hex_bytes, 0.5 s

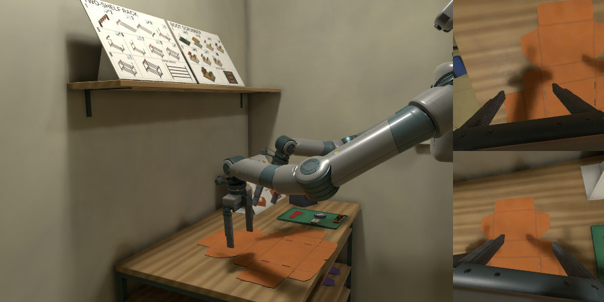R 153 426 1522, -34 94 10, 66 16 73, 128. L 40 481 1272, 6 99 8, 53 -10 84, 128. Base. Camera 1412, 0 13 99, 100 2 0

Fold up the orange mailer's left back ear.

6E27F58218965566EB000800800800800800800000800800800
